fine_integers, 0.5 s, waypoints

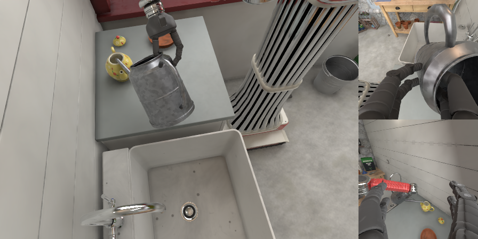R 446 -172 1561, 73 64 -24, 67 -74 7, 126, tips 18 -74 147, 18 74 147, -18 74 147, -18 -74 147. L 582 195 1171, -22 69 -69, 97 20 -11, 0, tips 18 16 145, 18 2 143, -18 -1 144, -18 11 142. Camera 626 667 1713, -4 -44 -90, -98 17 -4
44602,-17230,156138,-20368,-8522,-16374,12610,1842,-7382,14668,1842,7364,14674,-1842,7364,14674,-1842,-7363,14674,58181,19492,117136,-15622,-18266,-5369,0,1775,1580,14508,1842,221,14321,-1842,-142,14382,-1842,1076,14245

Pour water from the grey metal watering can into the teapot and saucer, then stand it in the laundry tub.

44369,-17267,156174,-20350,-8528,-16396,12610,1842,-7381,14669,1842,7362,14675,-1842,7362,14675,-1842,-7362,14675,58311,19063,117936,-15463,-18292,-5796,0,1896,-1050,13005,1642,3222,11921,-2042,3383,11679,-2042,-2019,12345
